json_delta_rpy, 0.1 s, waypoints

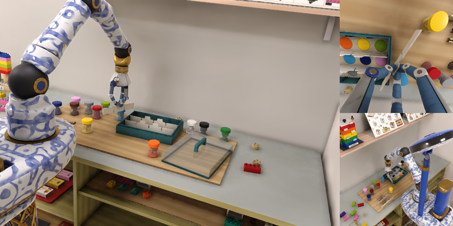R 550 -33 128, -4 1 -100, 35 93 0, 0, tips 0 -8 147, 6 5 145, -5 5 146. Base. Camera -629 -697 625, 88 31 -36, 36 -93 10

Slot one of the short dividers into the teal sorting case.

{"arm": {"position": {"x": 37.9, "y": -78.4, "z": -6.4}, "rotation": {"roll": 0.3, "pitch": 0.3, "yaw": 23.4}, "grip": 0.10, "thumb": {"thumb_x": 0.0, "thumb_y": 20.2, "thumb_z": -12.3}, "index": {"index_x": -19.9, "index_y": -13.0, "index_z": -15.0}, "middle": {"middle_x": 20.1, "middle_y": -14.6, "middle_z": -16.8}}, "base": {"forward": 0.6, "left": 0.3, "turn_left": 0.0}}
